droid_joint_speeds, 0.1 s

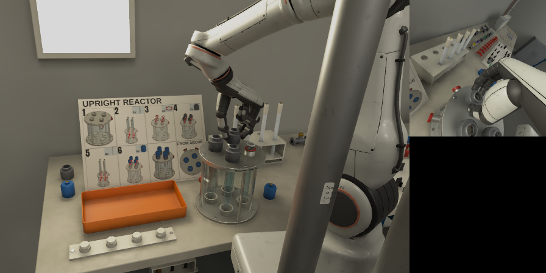R joints -33 2 117 -63 87 92, 494 124 230, 1 1 -100, 37 -93 0, 32, tips 22 41 176, 34 95 178, 9 94 178, -14 61 79, -31 59 72. Torso joints 494. Base. Camera -405 374 642, 89 -16 -42, -15 -99 7

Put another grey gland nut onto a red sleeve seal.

[0.17, 0.62, -0.78, 0.09, 1.23, 0.62, 0.87, 0.000, 0.000, 0.000, 0.000, 0.000, 0.000, 0.000, 0.000, 0.000, 0.000, 0.000, 0.000, 0.000, 0.000, 0.000, 0.000, 0.000, 0.000, 0.00]
